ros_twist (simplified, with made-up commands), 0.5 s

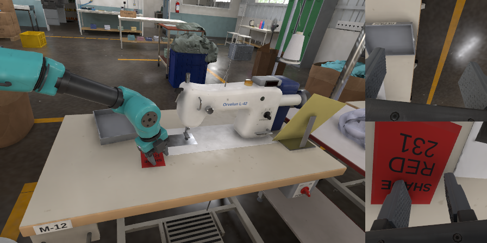R 873 -245 822, 29 8 -95, 91 28 30, 44. L 617 201 1192, 0 0 -100, 18 98 0, 94. Camera 682 -770 1281, 40 77 -49, 90 -42 9

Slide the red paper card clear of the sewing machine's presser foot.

right_twist: {linear: {x: -0.029, y: 0.029, z: 0.022}, angular: {x: -0.07, y: 0.28, z: -0.21}}
right_gripper: {position: 0.085}
left_twist: {linear: {x: 0.000, y: 0.000, z: 0.000}, angular: {x: 0.00, y: 0.00, z: 0.00}}
left_gripper: {position: 0.094}
